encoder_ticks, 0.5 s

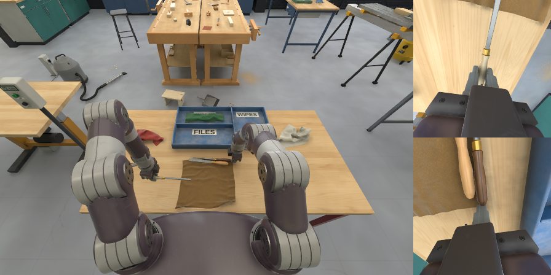R joints -3 57 44 50 0 29 -87, 511 -165 820, 1 0 -100, 100 0 1, 0. L joints 15 41 29 104 -1 5 -107, 376 275 887, 0 0 -100, -100 5 0, 19. Torso joints 814. Base. Head 0 52. Camera 19 1 1683, 61 0 -79, 0 -100 0
2014,2692,2547,2614,2047,2378,1060,0,2221,2515,2380,3235,2037,2109,828,19,814,0,0,2048,2048,2640

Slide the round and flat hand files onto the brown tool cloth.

2001,2693,2545,2614,2049,2379,1071,0,2221,2515,2380,3235,2039,2109,826,12,814,0,0,2048,2048,2640
